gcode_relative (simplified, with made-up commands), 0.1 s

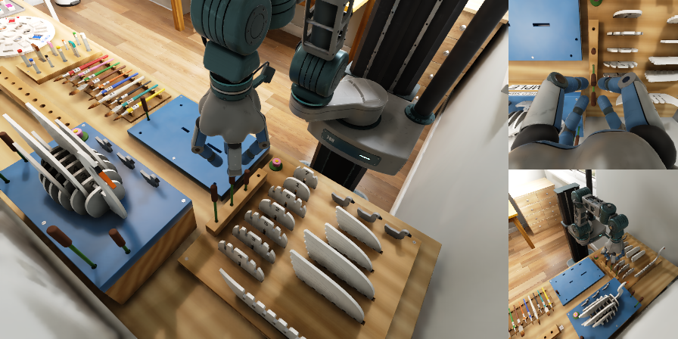R 537 -102 1077, -1 0 -100, 71 70 -1, 31, tips 0 -25 158, 24 0 158, 0 25 158, -25 0 157. Base. Camera 802 110 1491, -52 -31 -80, -59 81 7

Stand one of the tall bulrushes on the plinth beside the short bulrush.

G91 G1 X0.4 Y0.2 Z-9.1 A0.0 B0.0 C0.0 S30.9
